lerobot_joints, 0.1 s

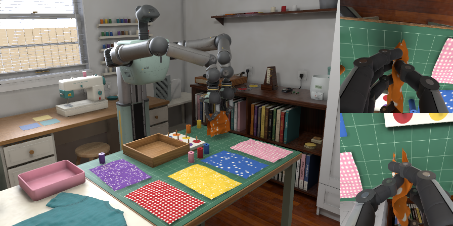R joints 104 -5 -120 66 -67 25 -18, 591 37 140, 0 -1 -100, -100 -1 0, 0, tips 0 3 142, 23 -3 145, 0 21 146, -23 11 146. L joints 103 28 -114 89 -72 12 -29, 580 168 140, 0 -1 -100, 100 1 0, 0, tips 0 6 147, 23 0 145, 0 -11 149, -23 0 145. Torso joints 753. Base. Camera 1647 -1204 624, -72 64 -27, 67 74 -4
{"right_j1.pos": 103.8, "right_j2.pos": -5.4, "right_j3.pos": -119.9, "right_j4.pos": 65.9, "right_j5.pos": -66.7, "right_j6.pos": 24.8, "right_j7.pos": -17.6, "right_grip.pos": 0, "right_thumb_x.pos": 0.0, "right_thumb_y.pos": 3.2, "right_thumb_z.pos": 141.9, "right_index_x.pos": 23.0, "right_index_y.pos": -3.2, "right_index_z.pos": 145.1, "right_middle_x.pos": 0.0, "right_middle_y.pos": 20.6, "right_middle_z.pos": 146.3, "right_ring_x.pos": -23.0, "right_ring_y.pos": 10.6, "right_ring_z.pos": 145.8, "left_j1.pos": 103.0, "left_j2.pos": 27.6, "left_j3.pos": -113.8, "left_j4.pos": 88.6, "left_j5.pos": -71.9, "left_j6.pos": 11.8, "left_j7.pos": -28.6, "left_grip.pos": 0, "left_thumb_x.pos": 0.0, "left_thumb_y.pos": 5.7, "left_thumb_z.pos": 146.8, "left_index_x.pos": 23.0, "left_index_y.pos": 0.0, "left_index_z.pos": 144.9, "left_middle_x.pos": 0.0, "left_middle_y.pos": -11.3, "left_middle_z.pos": 148.6, "left_ring_x.pos": -23.0, "left_ring_y.pos": -0.4, "left_ring_z.pos": 145.2, "t1.pos": 752.7, "forward.pos": 0.0, "left.pos": 0.0, "turn_left.pos": 0.0}

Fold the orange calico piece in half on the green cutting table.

{"right_j1.pos": 103.5, "right_j2.pos": -5.9, "right_j3.pos": -120.5, "right_j4.pos": 64.4, "right_j5.pos": -66.5, "right_j6.pos": 25.3, "right_j7.pos": -18.4, "right_grip.pos": 0, "right_thumb_x.pos": 0.0, "right_thumb_y.pos": 3.5, "right_thumb_z.pos": 142.3, "right_index_x.pos": 23.0, "right_index_y.pos": -2.9, "right_index_z.pos": 145.2, "right_middle_x.pos": 0.0, "right_middle_y.pos": 20.3, "right_middle_z.pos": 146.1, "right_ring_x.pos": -23.0, "right_ring_y.pos": 10.4, "right_ring_z.pos": 145.8, "left_j1.pos": 102.8, "left_j2.pos": 27.0, "left_j3.pos": -113.8, "left_j4.pos": 87.4, "left_j5.pos": -71.9, "left_j6.pos": 12.2, "left_j7.pos": -29.2, "left_grip.pos": 0, "left_thumb_x.pos": 0.0, "left_thumb_y.pos": -5.8, "left_thumb_z.pos": 141.6, "left_index_x.pos": 23.0, "left_index_y.pos": -0.5, "left_index_z.pos": 145.0, "left_middle_x.pos": 0.0, "left_middle_y.pos": -1.0, "left_middle_z.pos": 145.2, "left_ring_x.pos": -23.0, "left_ring_y.pos": 0.0, "left_ring_z.pos": 145.0, "t1.pos": 752.7, "forward.pos": 0.0, "left.pos": -0.1, "turn_left.pos": 0.0}
